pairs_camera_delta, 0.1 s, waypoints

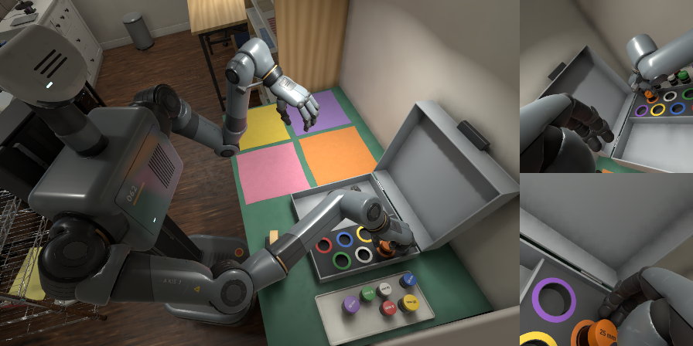R 368 203 744, 12 69 72, 99 0 -16, 42, tips 16 18 124, 26 76 125, 6 76 125, -13 41 61. L 111 -147 761, 28 64 72, -80 -26 54, 48, tips 16 -15 123, 26 -79 125, 6 -80 125, -15 -79 121. Base. Camera 1599, -13 -58 -80

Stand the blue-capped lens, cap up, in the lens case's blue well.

R: position x=+0 y=-1 z=+0 grip=+1 thumb thumb_x=+0 thumb_y=+0 thumb_z=+0 index index_x=+0 index_y=+0 index_z=+0 middle middle_x=+0 middle_y=+0 middle_z=+0 ring ring_x=+0 ring_y=-1 ring_z=+4 | L: position x=+0 y=+0 z=-1 grip=+1 thumb thumb_x=+0 thumb_y=+0 thumb_z=+0 index index_x=+0 index_y=+1 index_z=+0 middle middle_x=+0 middle_y=+1 middle_z=+0 ring ring_x=+0 ring_y=+1 ring_z=+0 | base forward=+0 left=+0 turn_left=+0.0
